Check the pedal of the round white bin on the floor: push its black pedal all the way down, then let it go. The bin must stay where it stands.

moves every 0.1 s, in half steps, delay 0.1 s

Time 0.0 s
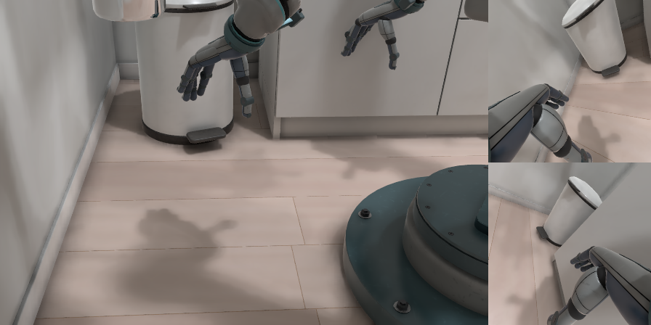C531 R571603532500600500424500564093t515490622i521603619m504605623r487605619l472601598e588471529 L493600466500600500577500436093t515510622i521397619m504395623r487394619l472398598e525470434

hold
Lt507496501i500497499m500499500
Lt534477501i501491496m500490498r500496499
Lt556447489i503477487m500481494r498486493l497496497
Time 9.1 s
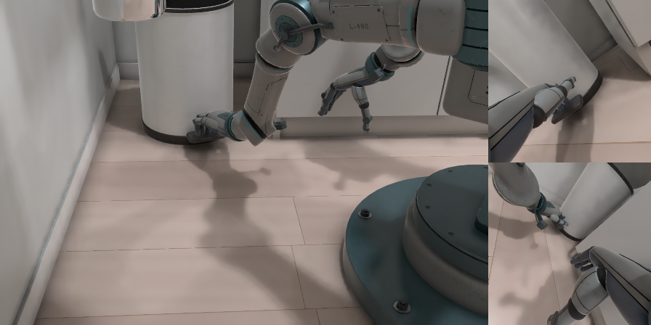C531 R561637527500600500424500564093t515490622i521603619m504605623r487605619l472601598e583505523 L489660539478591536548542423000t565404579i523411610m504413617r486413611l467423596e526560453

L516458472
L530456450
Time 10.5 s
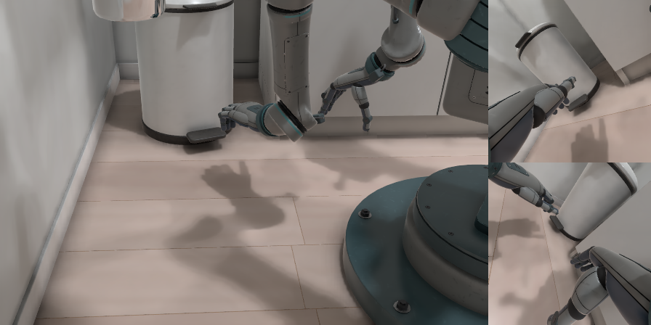C531 R561637527500600500424500564093t515490622i521603619m504605623r487605619l472601598e583505523 L506644513478591536548542423000t565404579i523411610m504407616r486413611l467423596e522530449

hold
hold
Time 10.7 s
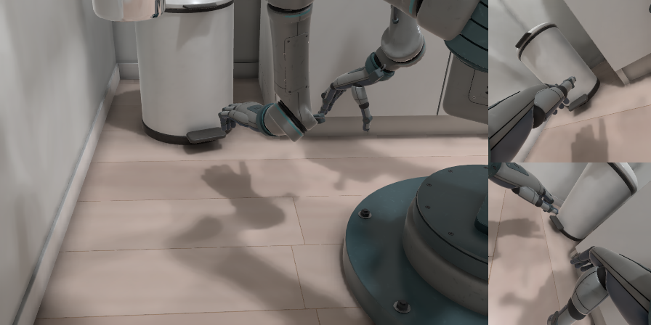C531 R561637527500600500424500564093t515490622i521603619m504605623r487605619l472601598e583505523 L506644513478591536548542423000t565404579i523411610m504407616r486413611l467423596e522530449

hold
hold
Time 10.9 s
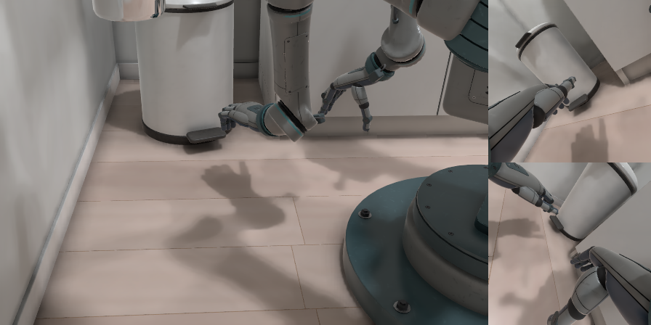C531 R561637527500600500424500564093t515490622i521603619m504605623r487605619l472601598e583505523 L506644513478591536548542423000t565404579i523411610m504407616r486413611l467423596e522530449

hold
hold
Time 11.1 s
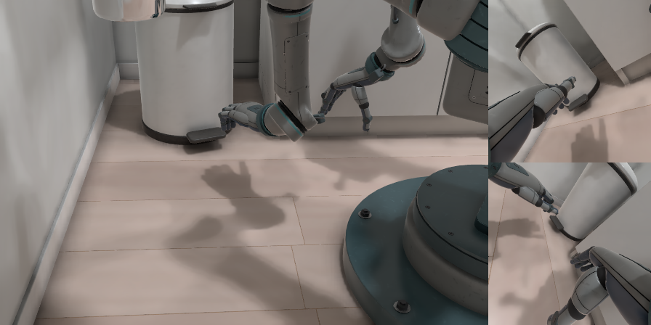C531 R561637527500600500424500564093t515490622i521603619m504605623r487605619l472601598e583505523 L506644513478591536548542423000t565404579i523411610m504407616r486413611l467423596e522530449

hold
hold
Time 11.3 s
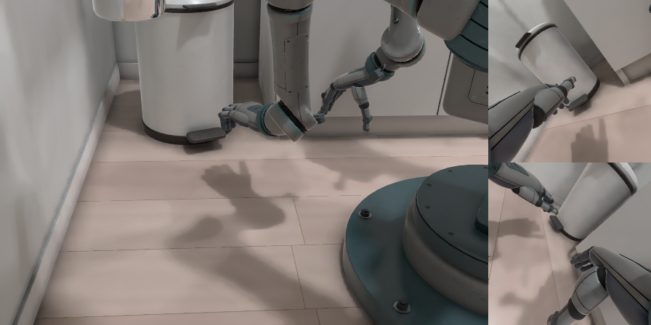C531 R561637527500600500424500564093t515490622i521603619m504605623r487605619l472601598e583505523 L506644513478591536548542423000t565404579i523411610m504407616r486413611l467423596e522530449

done
